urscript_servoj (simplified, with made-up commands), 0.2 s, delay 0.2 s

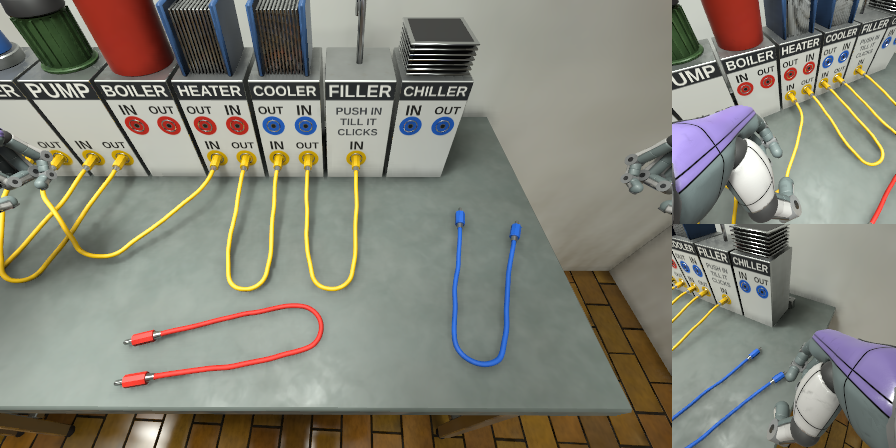R joints 102 90 -83 94 117 -64 -1, 418 -402 191, -26 42 -87, 96 17 -21, 16, tips 17 25 106, 17 69 108, 6 43 74, -10 40 66. L joints 32 72 4 93 98 -82 5, 425 397 192, -26 -41 -87, -96 18 21, 16, tips 17 -25 106, 17 -69 108, 6 -43 74, -10 -40 66. Torso joints 470. Base. Head 0 52. Camera 142 -1 502, 62 0 -79, 0 -100 0
right: servoj([1.7811, 1.5697, -1.4520, 1.6384, 2.0384, -1.1246, -0.0223])
right: rq_move(213)
right: set_thumb([0.017, 0.025, 0.106])
right: set_index([0.017, 0.069, 0.108])
right: set_middle([0.006, 0.043, 0.074])
right: set_ring([-0.010, 0.040, 0.066])
left: servoj([0.5656, 1.2604, 0.0780, 1.6246, 1.7172, -1.4384, 0.0822])
left: rq_move(213)
left: set_thumb([0.017, -0.025, 0.106])
left: set_index([0.017, -0.069, 0.108])
left: set_middle([0.006, -0.043, 0.074])
left: set_ring([-0.010, -0.040, 0.066])
set_torso([0.470])
set_base([0.000, 0.000, 0.0000])
set_head([-0.0002, 0.9063])

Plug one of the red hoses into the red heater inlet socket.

right: servoj([1.7812, 1.5713, -1.4519, 1.6398, 2.0385, -1.1244, -0.0226])
right: rq_move(214)
left: servoj([0.5612, 1.2612, 0.0821, 1.6266, 1.7181, -1.4378, 0.0829])
left: rq_move(212)
left: set_index([0.017, -0.068, 0.108])
set_base([-0.004, 0.067, -0.0002])
set_head([0.0025, 0.9059])
